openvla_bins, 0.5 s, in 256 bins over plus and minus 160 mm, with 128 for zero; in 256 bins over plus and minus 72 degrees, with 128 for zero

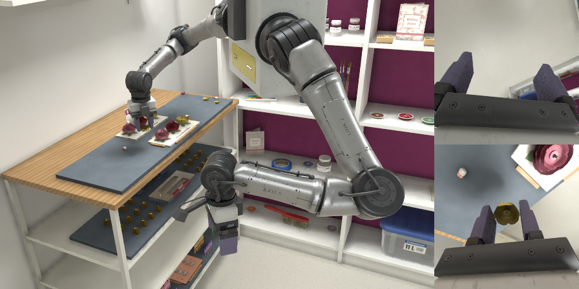R -274 -71 1559, 3 89 45, 91 -21 35, 38. L 12 214 980, 4 89 45, -27 -42 87, 94. Base. Camera 742, -4 -89 -45

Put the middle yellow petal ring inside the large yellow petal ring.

175 87 204 128 129 129 102 128 128 128 128 128 128 255 128 128 128
